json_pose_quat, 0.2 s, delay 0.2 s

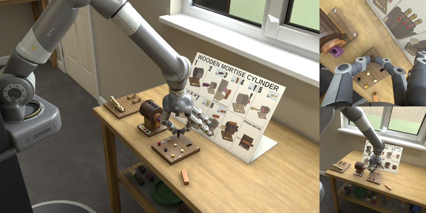R 473 -385 855, 13 3 -99, 60 -80 6, 9, tips 0 -17 175, 30 118 163, 0 15 178, -30 118 162. Camera -364 -1014 1597, 64 56 -52, 66 -75 0
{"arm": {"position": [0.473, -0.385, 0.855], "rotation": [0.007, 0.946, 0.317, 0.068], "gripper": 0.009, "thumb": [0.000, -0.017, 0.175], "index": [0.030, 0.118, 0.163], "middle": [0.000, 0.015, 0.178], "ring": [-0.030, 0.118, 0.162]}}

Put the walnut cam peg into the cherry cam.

{"arm": {"position": [0.473, -0.384, 0.875], "rotation": [0.007, 0.945, 0.321, 0.068], "gripper": 0.000, "thumb": [0.000, -0.001, 0.168], "index": [0.030, 0.104, 0.172], "middle": [0.000, -0.009, 0.166], "ring": [-0.030, 0.108, 0.170]}}
